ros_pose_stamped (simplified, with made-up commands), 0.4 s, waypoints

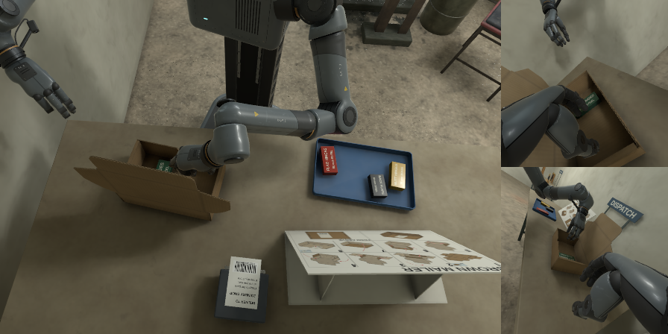R 506 -326 178, 7 17 -98, 39 90 19, 39, tips 17 19 123, 26 75 125, 6 75 124, -13 40 67. L 518 52 103, -1 2 -100, -17 98 2, 58, tips 17 -10 123, 27 -84 125, 6 -84 125, -13 -42 63. Base. Camera 839 282 921, -42 -11 -90, -34 94 5
right_pose: {position: {x: 0.5065, y: -0.3257, z: 0.1779}, orientation: {x: 0.204, y: 0.975, z: 0.093, w: 0.015}}
right_gripper: {position: 0.0393}
right_thumb: {thumb_x: 0.0168, thumb_y: 0.0189, thumb_z: 0.1234}
right_index: {index_x: 0.0261, index_y: 0.0746, index_z: 0.1246}
right_middle: {middle_x: 0.0056, middle_y: 0.0747, middle_z: 0.1244}
right_ring: {ring_x: -0.0131, ring_y: 0.0401, ring_z: 0.0667}
left_pose: {position: {x: 0.5176, y: 0.0519, z: 0.1030}, orientation: {x: 0.087, y: -0.996, z: -0.009, w: 0.003}}
left_gripper: {position: 0.0583}
left_thumb: {thumb_x: 0.0171, thumb_y: -0.0096, thumb_z: 0.1233}
left_index: {index_x: 0.0270, index_y: -0.0845, index_z: 0.1248}
left_middle: {middle_x: 0.0056, middle_y: -0.0843, middle_z: 0.1246}
left_ring: {ring_x: -0.0133, ring_y: -0.0416, ring_z: 0.0628}
base: {forward: 0.0000, left: 0.0000, turn_left: 0.000}

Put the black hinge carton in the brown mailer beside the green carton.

right_pose: {position: {x: 0.5064, y: -0.3255, z: 0.1780}, orientation: {x: 0.204, y: 0.975, z: 0.092, w: 0.015}}
right_gripper: {position: 0.0392}
right_thumb: {thumb_x: 0.0167, thumb_y: 0.0187, thumb_z: 0.1231}
right_index: {index_x: 0.0261, index_y: 0.0743, index_z: 0.1246}
right_middle: {middle_x: 0.0056, middle_y: 0.0746, middle_z: 0.1244}
right_ring: {ring_x: -0.0132, ring_y: 0.0400, ring_z: 0.0660}
left_pose: {position: {x: 0.4734, y: 0.1970, z: 0.1125}, orientation: {x: 0.124, y: -0.992, z: -0.013, w: 0.013}}
left_gripper: {position: 0.0594}
left_thumb: {thumb_x: 0.0172, thumb_y: -0.0088, thumb_z: 0.1232}
left_index: {index_x: 0.0271, index_y: -0.0850, index_z: 0.1248}
left_middle: {middle_x: 0.0056, middle_y: -0.0849, middle_z: 0.1246}
left_ring: {ring_x: -0.0132, ring_y: -0.0406, ring_z: 0.0666}
